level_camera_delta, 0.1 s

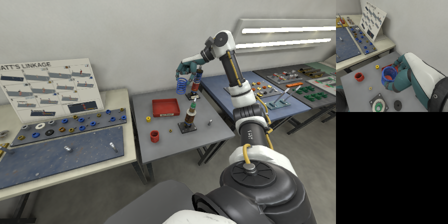R 89 307 505, -26 90 -34, -78 1 63, 31, tips 15 15 124, 15 77 126, 6 45 63, -10 43 56, -22 42 51. Base. Head -32 43. Camera 636, 3 74 68, 100 -4 0

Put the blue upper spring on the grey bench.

R479519518501519500485t501516498i502485498m500500501r500499500l501500500 E501500
